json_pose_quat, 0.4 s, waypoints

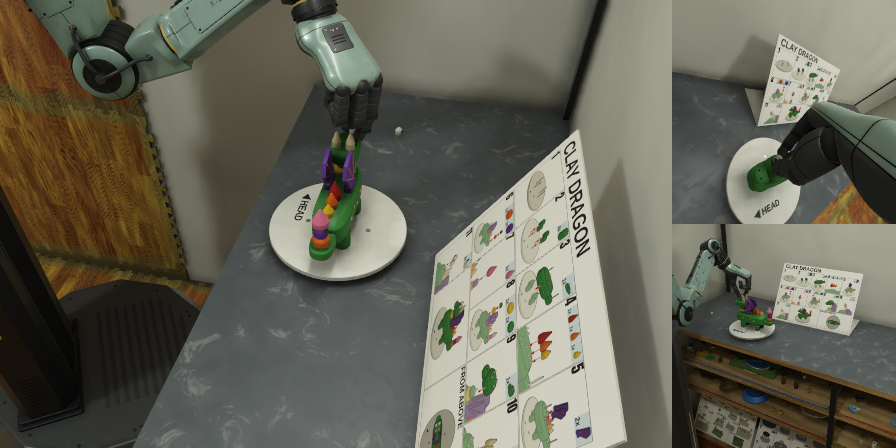R 534 -274 180, 0 -1 -100, 20 -98 1, 0, tips 20 42 149, 22 70 150, 8 53 80, -13 50 71. Base. Camera 251 -992 715, 24 68 -69, 94 -34 -1
{"arm": {"position": [0.534, -0.274, 0.180], "rotation": [0.006, 0.995, 0.103, 0.000], "gripper": 0.000, "thumb": [0.020, 0.042, 0.149], "index": [0.022, 0.070, 0.150], "middle": [0.008, 0.053, 0.080], "ring": [-0.013, 0.050, 0.071]}, "base": [0.000, 0.000, 0.000]}

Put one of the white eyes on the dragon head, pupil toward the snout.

{"arm": {"position": [0.534, -0.274, 0.181], "gripper": 0.002, "thumb": [0.020, 0.041, 0.149], "index": [0.022, 0.071, 0.150], "ring": [-0.013, 0.050, 0.072]}}
